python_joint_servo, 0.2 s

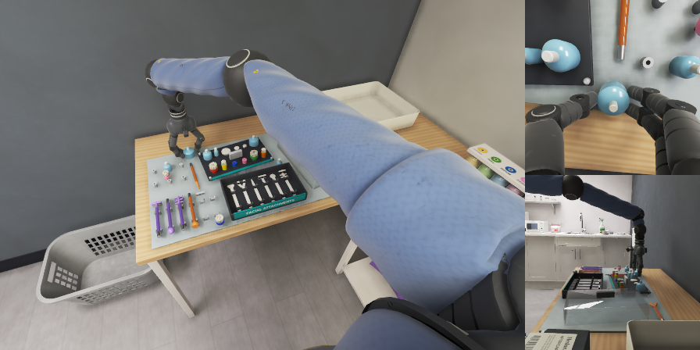R joints 87 1 -116 35 -71 19 38, 1025 -51 38, 0 0 -100, 0 100 0, 42, tips 0 -33 177, 15 31 178, -15 30 179. Torso joints 711. Camera 133 -33 767, 63 -26 -73, -38 -93 0
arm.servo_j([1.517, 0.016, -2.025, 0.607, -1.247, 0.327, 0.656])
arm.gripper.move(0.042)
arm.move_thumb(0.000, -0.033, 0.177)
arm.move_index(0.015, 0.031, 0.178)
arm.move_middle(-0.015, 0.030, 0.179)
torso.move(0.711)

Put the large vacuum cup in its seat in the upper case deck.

arm.servo_j([1.522, 0.022, -2.020, 0.620, -1.250, 0.323, 0.661])
arm.gripper.move(0.026)
arm.move_thumb(0.000, -0.026, 0.175)
arm.move_index(0.015, 0.028, 0.177)
arm.move_middle(-0.015, 0.026, 0.177)
